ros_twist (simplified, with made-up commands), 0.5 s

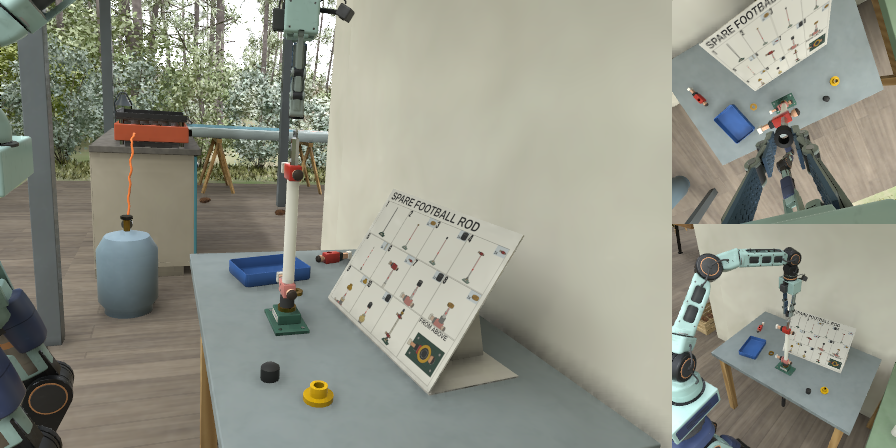R 591 -141 444, 0 0 -100, -24 -97 0, 28. Base. Camera 312 -1081 453, 36 90 -23, 93 -35 7

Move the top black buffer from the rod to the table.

twist: {linear: {x: -0.098, y: -0.012, z: -0.102}, angular: {x: 0.00, y: 0.00, z: 0.00}}
gripper: {position: 0.017}
cmd_vel: {linear: {x: 0.000, y: 0.000}, angular: {z: 0.000}}
